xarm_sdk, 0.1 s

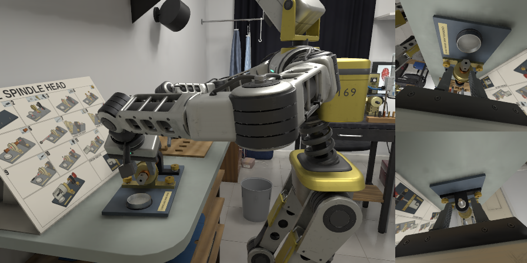R 463 -13 947, -5 68 -73, -100 -9 -1, 44. L 443 235 958, 3 -60 -80, 100 -2 5, 37. Base. Camera 216 874 1229, 13 -96 -26, -99 -13 -2
right.set_servo_cartesian([462.5, -12.7, 947.5, -179.1, 43.2, -84.4])
right.set_gripper_position(341)
left.set_servo_cartesian([442.7, 234.9, 957.9, 176.4, 36.8, 86.5])
left.set_gripper_position(287)
base.move(0.0, 0.0, 0.0)

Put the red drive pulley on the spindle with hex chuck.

right.set_servo_cartesian([459.1, -75.4, 951.4, -177.1, 39.3, -78.4])
left.set_servo_cartesian([416.7, 259.4, 980.2, 170.3, 24.8, 74.1])
base.move(0.0, -0.1, 0.0)
